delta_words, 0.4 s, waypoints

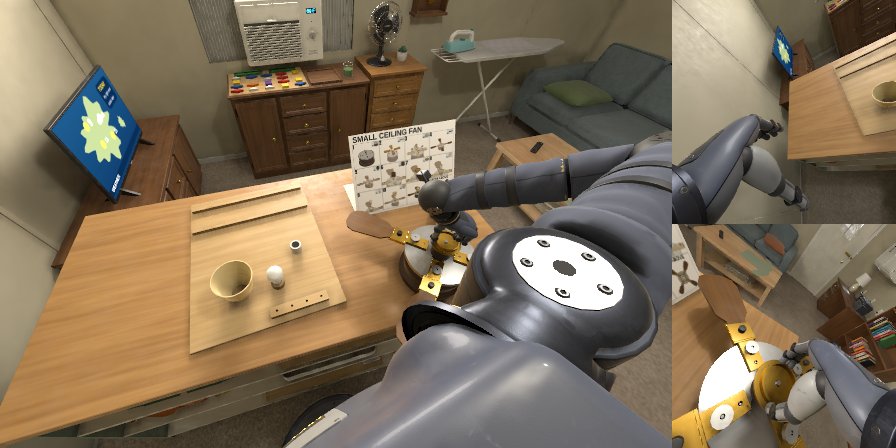R 313 584 428, -1 100 1, 99 0 16, 61, tips 15 8 124, 24 83 125, 6 84 125, -10 43 55, -22 42 51. L -465 277 -37, 0 100 0, 64 0 -77, 96, tips 15 12 123, 21 -106 124, 4 -106 125, -13 -107 122, -28 -104 102. Base. Head -40 50. Camera 761, 0 77 64, 100 0 0

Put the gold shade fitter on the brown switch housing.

R down 7 tipaway 0 open 4t500497500i500502500m500502500r500500500l500500500 L right 0 B500500500 E500500
